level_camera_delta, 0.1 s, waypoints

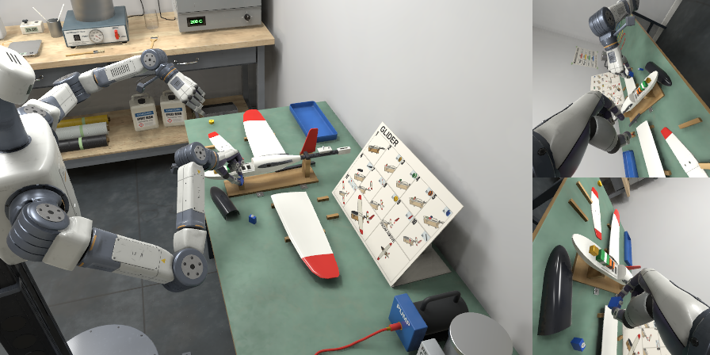R -94 875 1108, 56 83 -1, 21 -13 97, 8, tips 15 31 124, 15 64 125, 7 45 63, -10 42 56, -22 42 51. L -235 761 1344, 54 81 21, -45 7 89, 13, tips 15 -28 124, 15 -67 125, 6 -44 74, -10 -40 66, -21 -39 60. Base. Camera 1000, 0 62 78, 100 1 0

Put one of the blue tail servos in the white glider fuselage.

R504492534503481496492t501514496i502488496m500500500r500499501l500500500 L500500500500500500501t500500500i500500500m500500500r500500500l500500500 B500500500
